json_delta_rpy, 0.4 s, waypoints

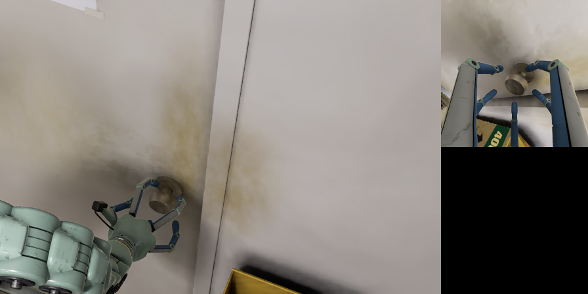R 429 -471 1072, 76 -40 -52, -43 -90 7, 88, tips 0 -50 192, 47 -15 191, 30 41 192, -30 41 192, -47 -15 191. Camera -385 -413 2437, 57 -12 -81, -11 -99 8

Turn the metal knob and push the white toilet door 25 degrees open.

{"arm": {"position": {"x": 3.3, "y": -2.5, "z": -1.0}, "rotation": {"roll": -0.1, "pitch": 0.0, "yaw": 0.0}, "grip": 0.35, "thumb": {"thumb_x": 0.0, "thumb_y": 13.0, "thumb_z": 0.0}, "index": {"index_x": -11.5, "index_y": 4.2, "index_z": 0.0}, "middle": {"middle_x": -7.3, "middle_y": -10.4, "middle_z": 0.0}, "ring": {"ring_x": 7.3, "ring_y": -10.4, "ring_z": 0.0}, "little": {"little_x": 11.5, "little_y": 4.2, "little_z": 0.0}}}
